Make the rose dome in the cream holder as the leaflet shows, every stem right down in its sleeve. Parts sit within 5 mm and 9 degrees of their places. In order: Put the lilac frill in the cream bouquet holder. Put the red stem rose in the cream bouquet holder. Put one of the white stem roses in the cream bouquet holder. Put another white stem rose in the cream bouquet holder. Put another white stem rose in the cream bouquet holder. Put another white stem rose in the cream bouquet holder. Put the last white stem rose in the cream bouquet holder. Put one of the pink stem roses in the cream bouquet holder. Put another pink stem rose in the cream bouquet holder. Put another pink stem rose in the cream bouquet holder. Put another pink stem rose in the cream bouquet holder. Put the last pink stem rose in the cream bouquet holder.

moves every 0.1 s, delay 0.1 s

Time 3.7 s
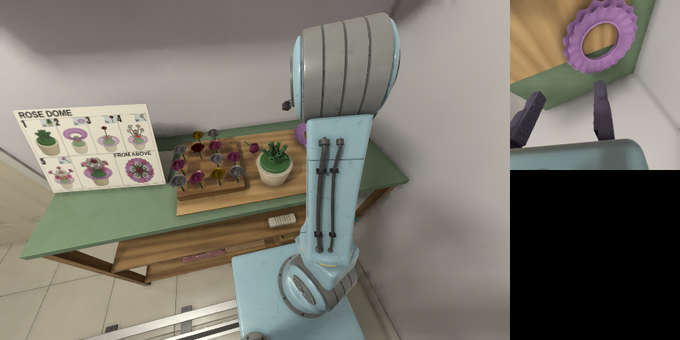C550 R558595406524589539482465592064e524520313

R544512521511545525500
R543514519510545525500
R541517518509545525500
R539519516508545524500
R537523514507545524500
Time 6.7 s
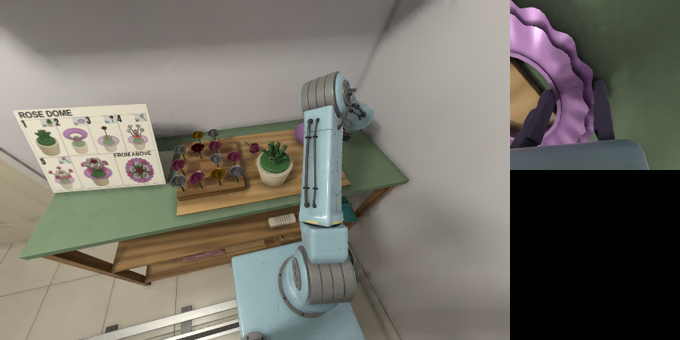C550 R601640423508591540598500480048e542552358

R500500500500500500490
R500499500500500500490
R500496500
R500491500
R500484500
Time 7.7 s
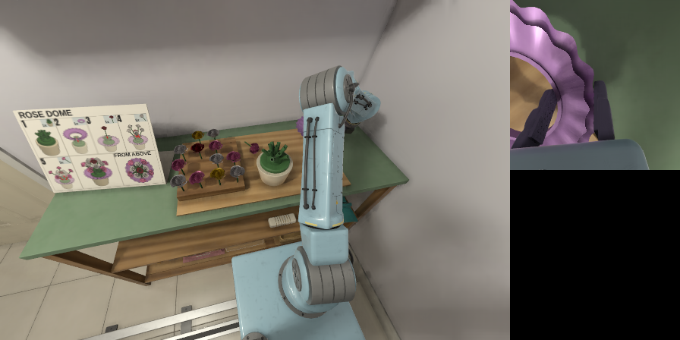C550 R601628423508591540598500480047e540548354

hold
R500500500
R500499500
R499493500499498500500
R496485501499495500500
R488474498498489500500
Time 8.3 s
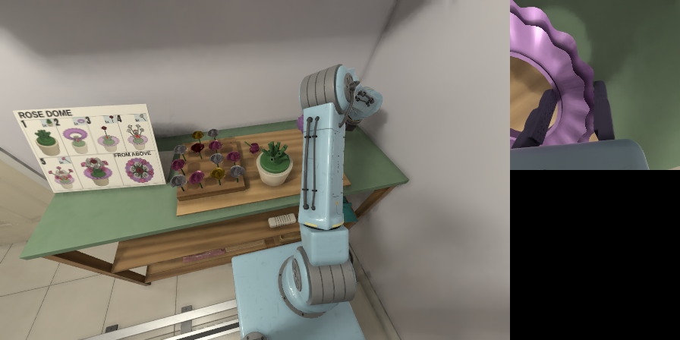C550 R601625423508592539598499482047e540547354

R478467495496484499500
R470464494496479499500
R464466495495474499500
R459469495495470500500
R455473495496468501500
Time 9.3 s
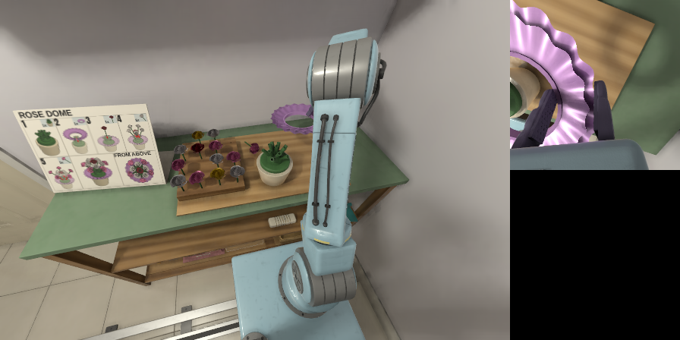C550 R558595416475594522569501573047e537530334

R437484478503471504500
R440489474503476504500
R449496475502481503500
R465504482501487502500
R481509491501492502500
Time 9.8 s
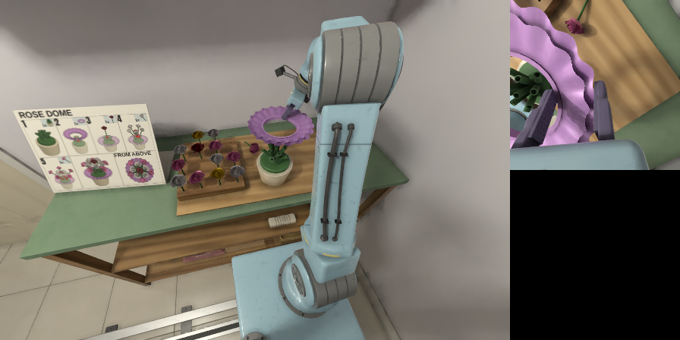C550 R530589405463592513533500594047e532522321

R493508497
hold
R500500500
hold
R500500499
R500501495
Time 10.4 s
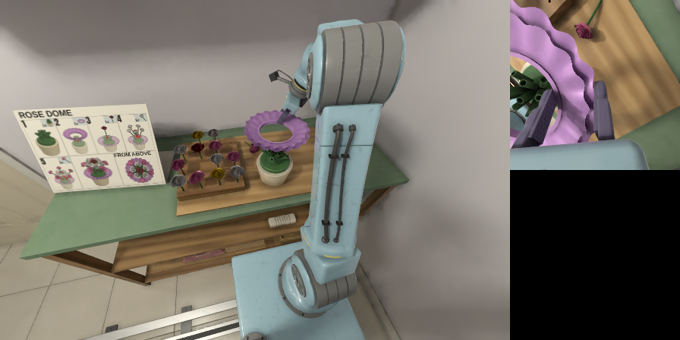C550 R525592402461591511526500596047e532522320

R500502490500499500500
R501504486
R501508484
R501512486
R501514490
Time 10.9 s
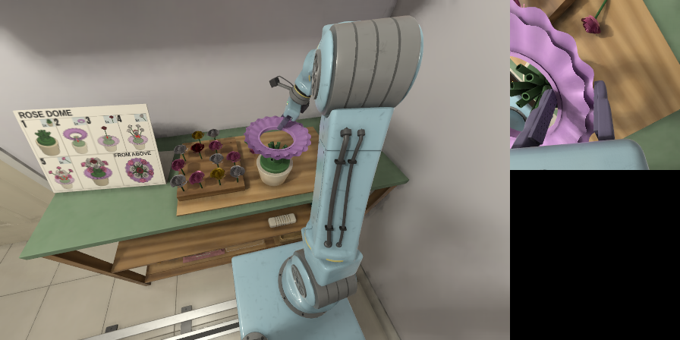C550 R525595396461591511525499597047e532520315

R501518495
R501523498
R500527500
R499529501
R496525501500495499500
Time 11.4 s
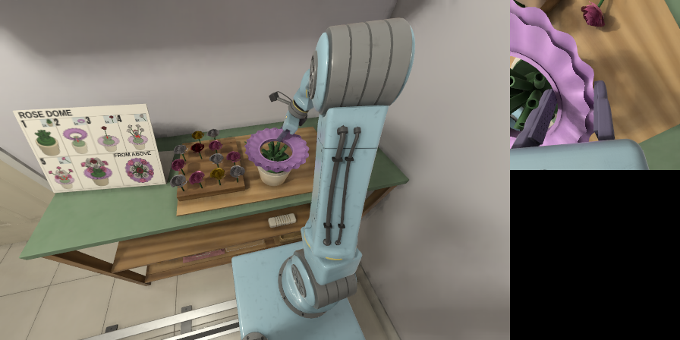C550 R525607394461591511525500597047e532521317

R493521501500491500500
R493516501500492500500
R495511501500494500500
R497504501504497499500
R500500501507499499500
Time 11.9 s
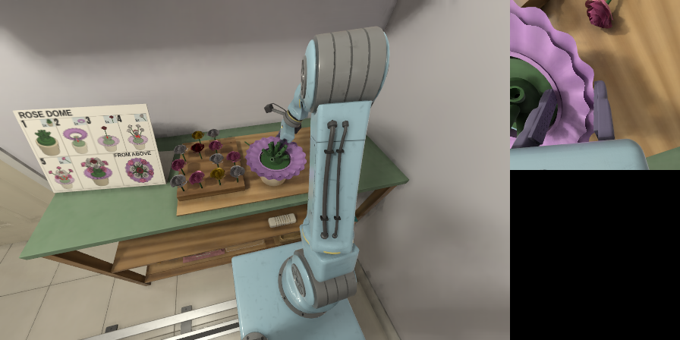C550 R523616395460591506514499599047e531524324

hold
hold
hold
R500501501502500500510
R500501502501500500506
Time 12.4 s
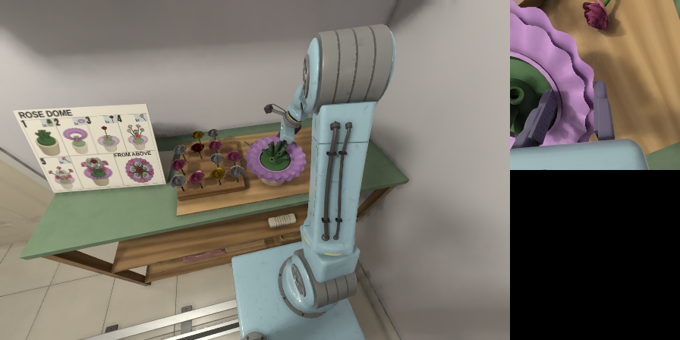C550 R523615395460591511513494599047e531523322

hold
R500501500
R500494501
R500485503
R500468505
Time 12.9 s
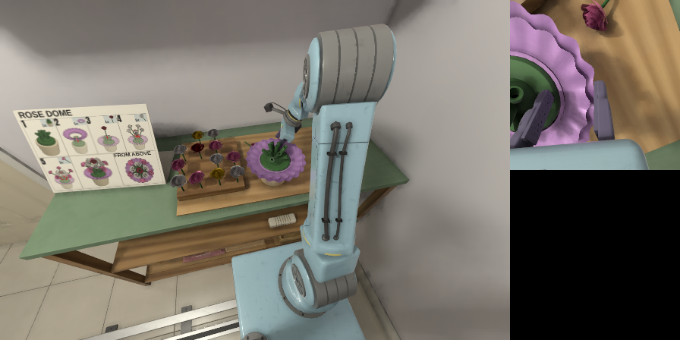C550 R523613396460591511513493599053e531523322

R498457507500501499492
R484464513499503499500
R468480521498507498500
R458505524495514495500
R456523523493521494500
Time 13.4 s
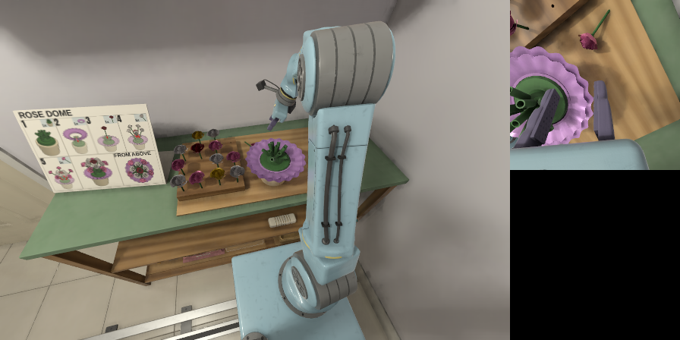C550 R514598403464592513521495598045e529522319

R459537521492525493500
R463543518493527492500
R471544513495527492500
R479543508496525493500
R489534504497519495500
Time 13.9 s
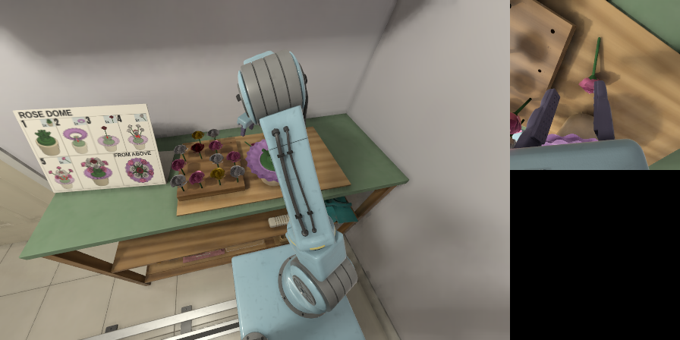C550 R494618412483598513563500577045e508533330

R497522501499512497500
R500510500
R500504500500501499500
hold
R500500500
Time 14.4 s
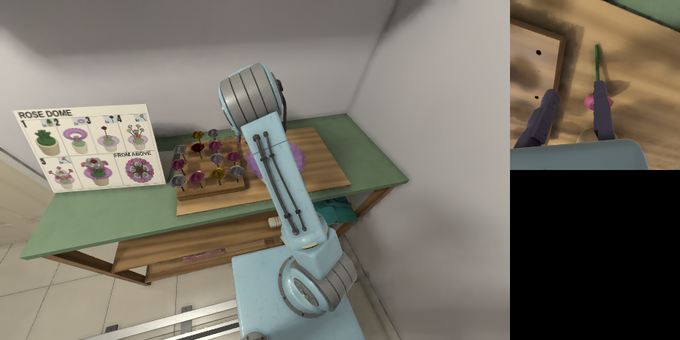C550 R492626413490599514574499567045e499539333

R501501500500501500479
R505506498500506501500
R510513496499510501500
R511516496499511501500
R509518498500510500500
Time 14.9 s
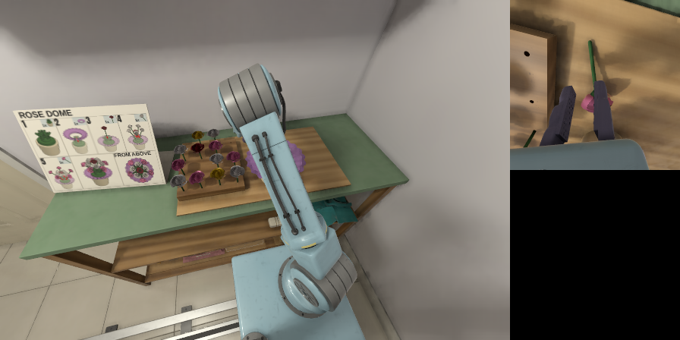C550 R495630412490599514581500559024e499540333

R505522499500506500500
R501525500
R498518499
R496510497
R496503497
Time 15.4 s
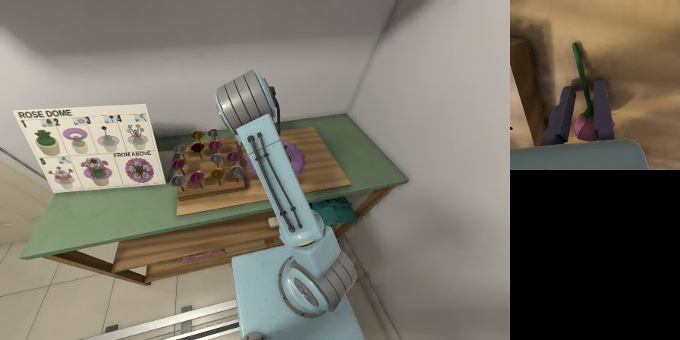C550 R496640411491598515585500553024e497544336

R498501499
hold
R500500500500500500476
hold
hold
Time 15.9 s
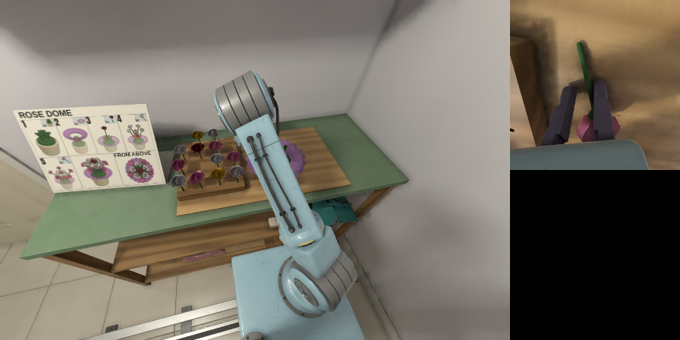C550 R496641411491598515585500553021e496544336

hold
hold
hold
hold
R500496500
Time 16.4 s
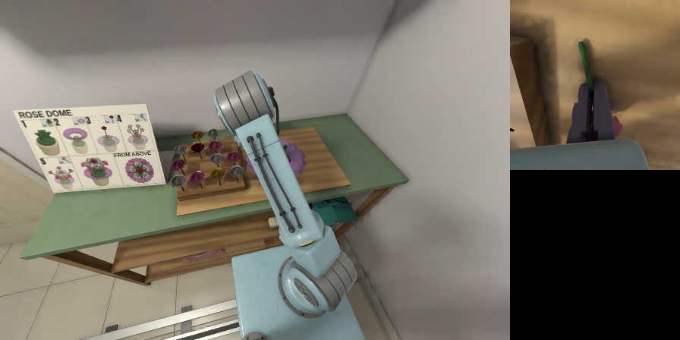C550 R496641411491598515585500553004e496544336

R500490500
R500482500
R500476500
R500474500
R500476500
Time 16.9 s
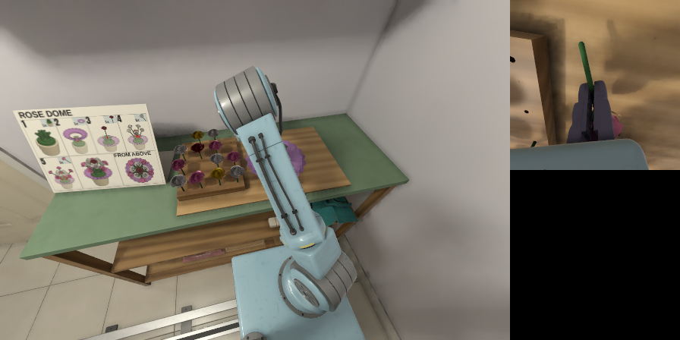C550 R496632411490598515585500553004e497541333

R500485500
hold
hold
R500500500
R500499500
R500493500
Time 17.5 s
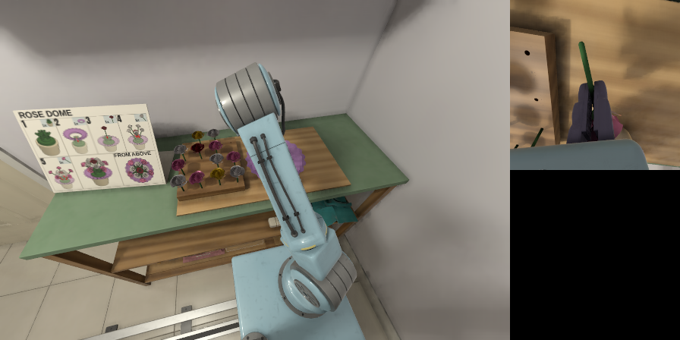C550 R496627411491598515585500553004e498539331

R503485501500501500500
R516478507500502500500
R532477513500502500500
R547483519500503500500
R556493523500503500500
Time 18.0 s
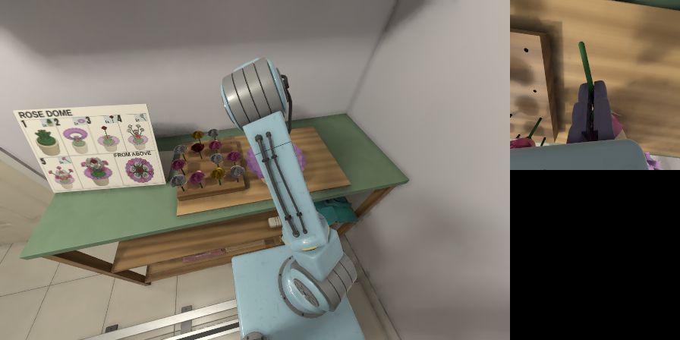C550 R503619413491598515586500551004e502536331

R560503525500503500500
R561509524500503500500
R558517523500503500500
R554524522500503500500
R542532517
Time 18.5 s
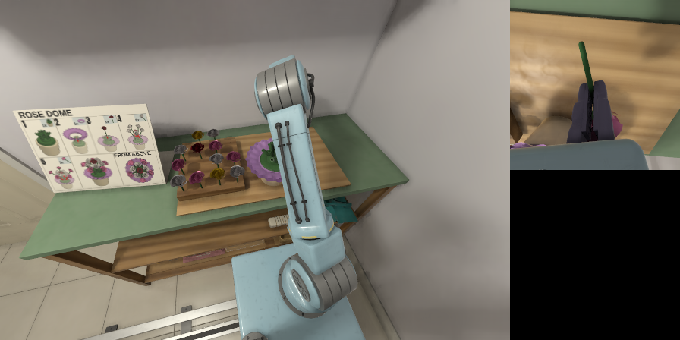C550 R534621426492599515589500546004e516542345

R529537512501502500500
R513533505
R504527501
R500518500
R499512500
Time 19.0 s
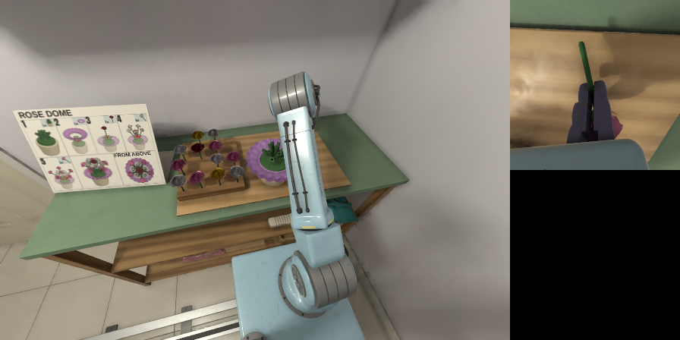C550 R547637432492598516590500544004e523552356

R500505500
hold
hold
hold
R499500500500500500512
hold
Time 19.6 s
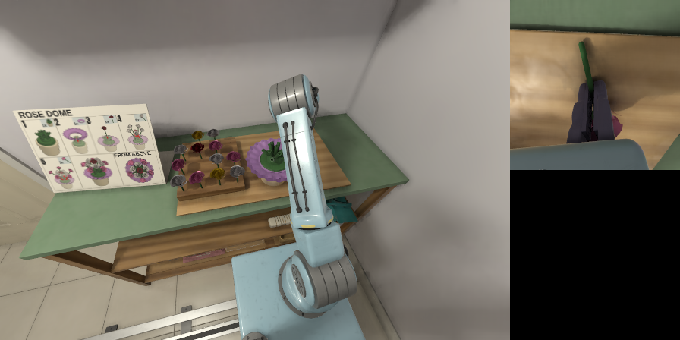C550 R547641432492598516590500544004e523553357

R500500500
hold
R501496500
R502489501
R499477500
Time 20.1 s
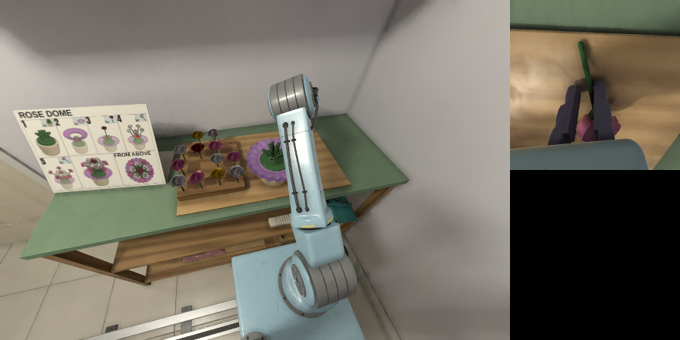C550 R547640432492598515590500544018e523553357

R492464497
R477460490500497501540
R459463483500493501540
R445471479500489502540
R440477478500485503537
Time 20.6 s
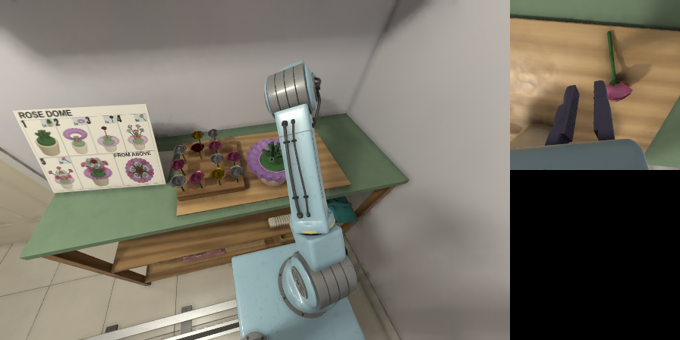C550 R538623428490598515587501548024e519544347

R437480477500481504500
R435483476501478505500
R433485476502477506500
R434487477502477507500
R432488476503476507500
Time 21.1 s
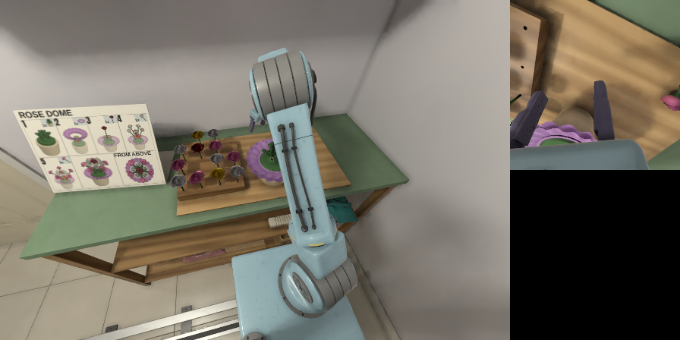C550 R507613416480597512568505573061e512534333

R433490476504477507500
R432492474505477507500
R431495474505478507500
R437500477505481507500
R442505480504484506500
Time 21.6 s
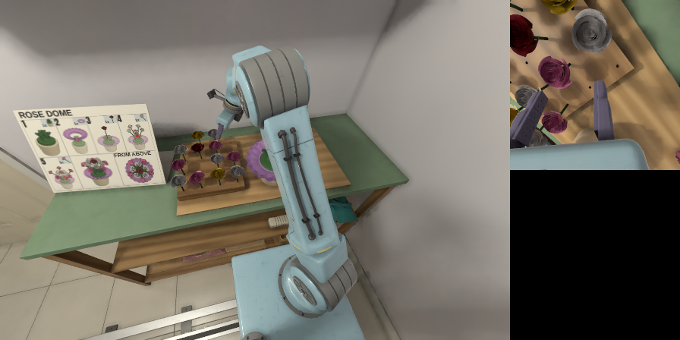C550 R471608403464593506530505595061e507531325

R457509485503489504500
R474511491503493503500
R488509497
R496504500500499501500
R499501500
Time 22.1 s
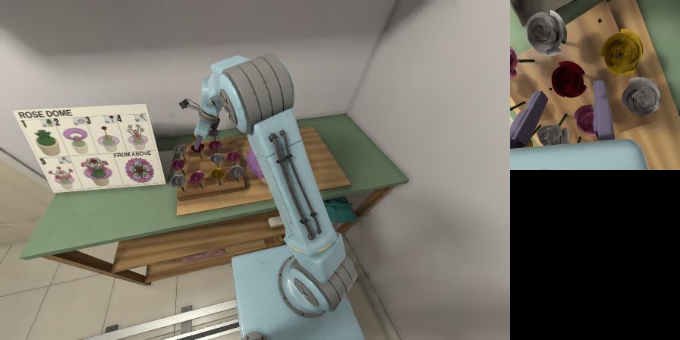C550 R447612394455589503507500600061e501533325

hold
hold
R498510496
R494520492501500500500
R489526494
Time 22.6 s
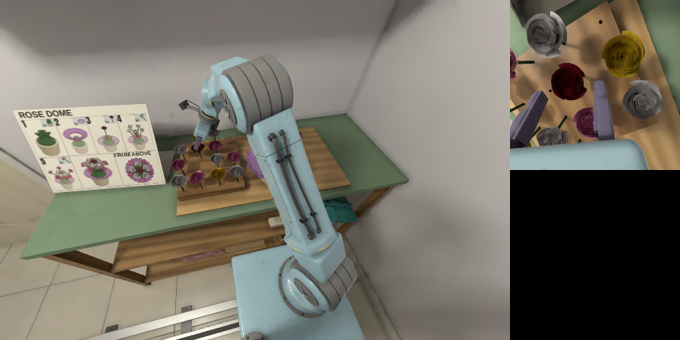C550 R447613394455589503507500600061e501534325

R488526498
R491519499
R495510498
R498503499
hold
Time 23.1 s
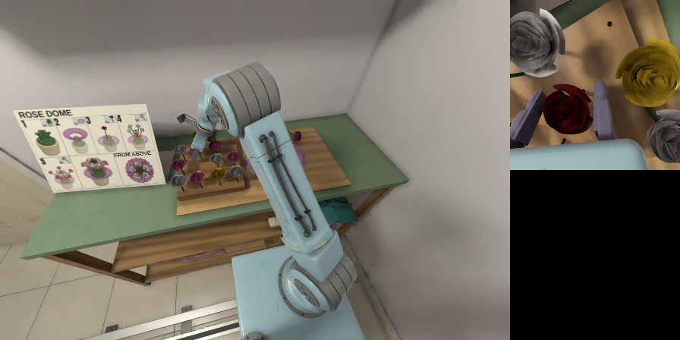C550 R441625392455589504507499600061e497537328

hold
R500499500500500500460
R500500500500500500460
R500500500500500500460
R500500500500500500460
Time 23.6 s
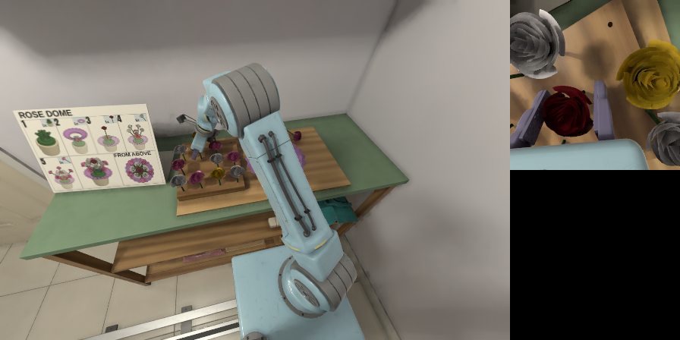C550 R441625392455589504507500600055e496537328

R500500500500500500490
R500500500500500500490
R500499500500500500490
R500496500
R500490500
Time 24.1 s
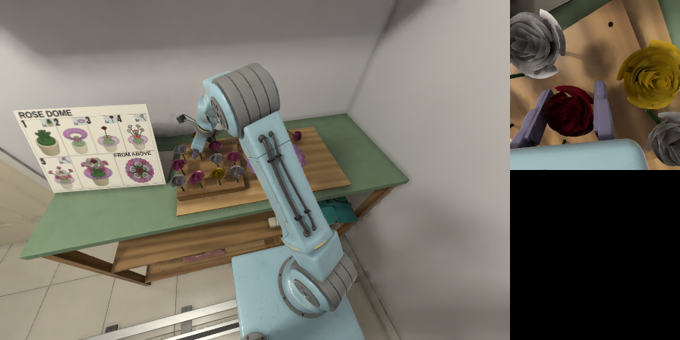C550 R441625392455589503507500600050e496537328

R500482500
R500476500
R500474500
R500475500
R500485500
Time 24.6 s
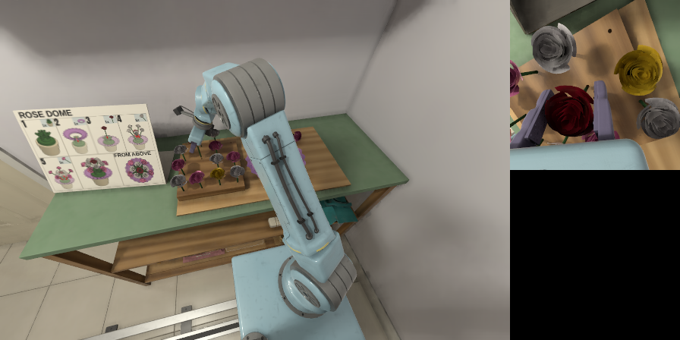C550 R441615392455589503507500600050e498534324

hold
hold
hold
R500493500
R502484500
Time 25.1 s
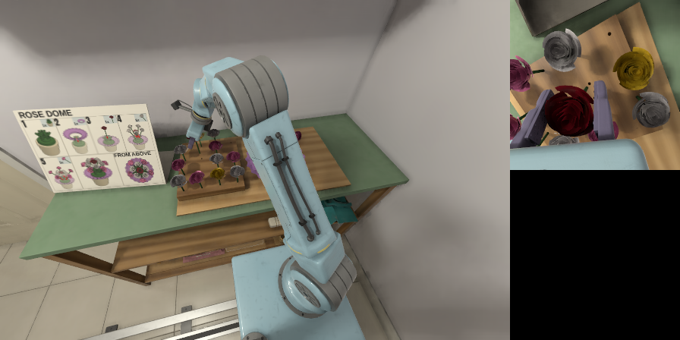C550 R441611392455589503507500600050e499533323

R511472497500498499500
R523465494500495499500
R535462491500492499500
R543465489500490499500
R547470487499488499500
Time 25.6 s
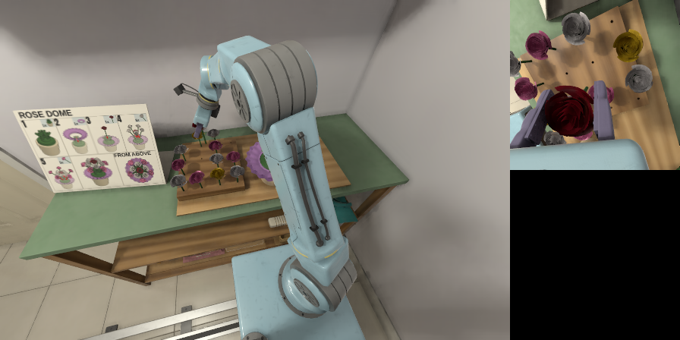C550 R451596389455590501500499600050e507527318

R550472486499487499500
R552474486499487499500
R552477486499487499500
R553479486499487500500
R555481485499487500500
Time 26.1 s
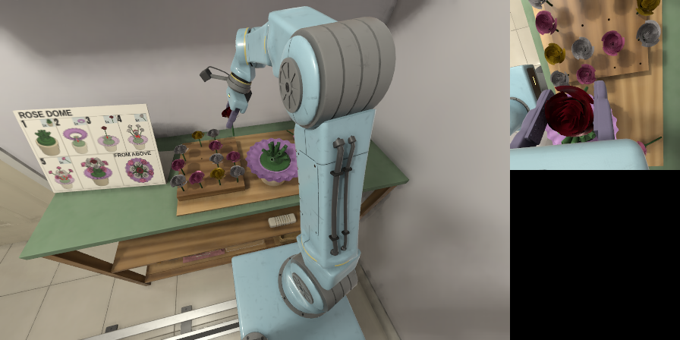C550 R480580381458590489475500597050e522520310

R556485484499487500500
R554490485499487500500
R550500486499489500500
R542511489499493500500
R525516494499496500500
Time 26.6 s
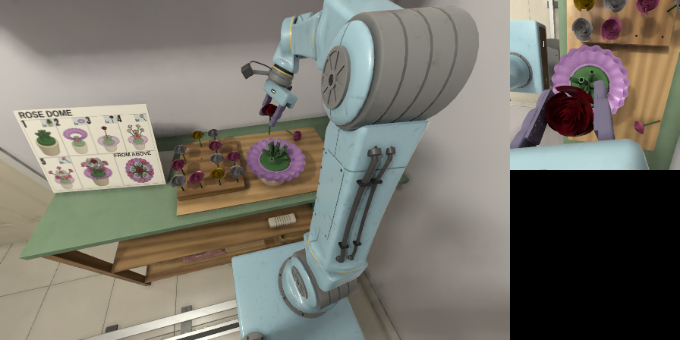C550 R508575374461590479455501589050e533516304

R510516498
R501511499
hold
hold
hold
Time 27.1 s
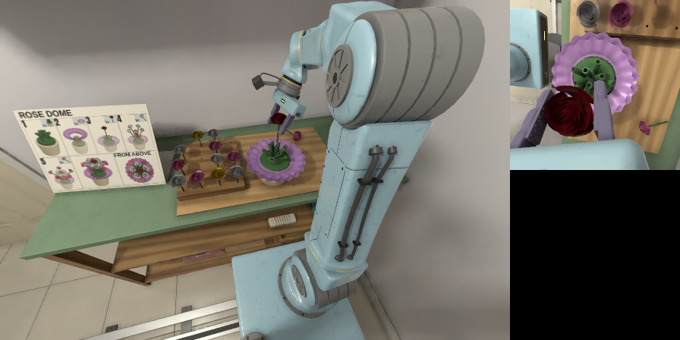C550 R513581372461589478453502588050e534516304

R500504501
R500509501
R500511501
R501510501
R500510500
R500511500
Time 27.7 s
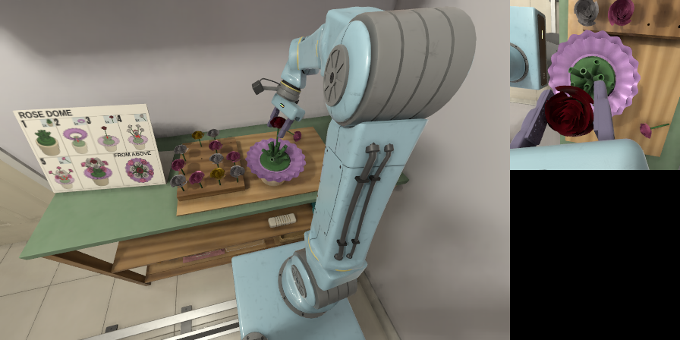C550 R513585373461589478453502588050e534517306

R500514500
R500518500
R500516500
R500512500501500500500
hold
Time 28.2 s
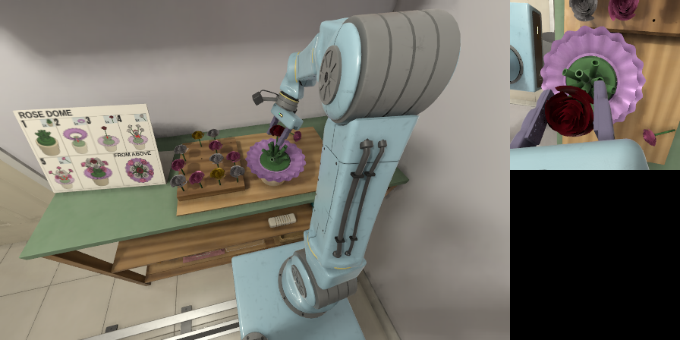C550 R513592373461589477453502588050e533517308

hold
R500500501
hold
R500500501500500500510
hold
hold
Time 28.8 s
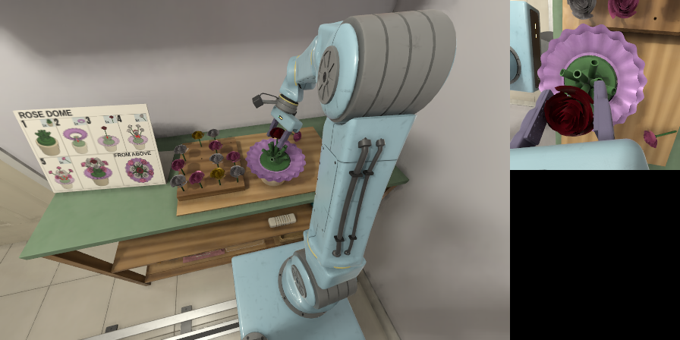C550 R513594373462590478453502588055e533518308

hold
R500499500
R502494502
R504486505
R507472509
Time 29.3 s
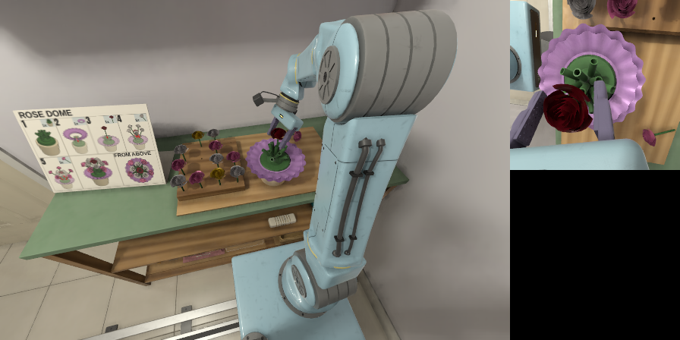C550 R513593373461590478453501588060e533518308

R504463510500501500500
R482470508500505500500
R456485505500509499500
R443502502501512499500
R443513501501515499500
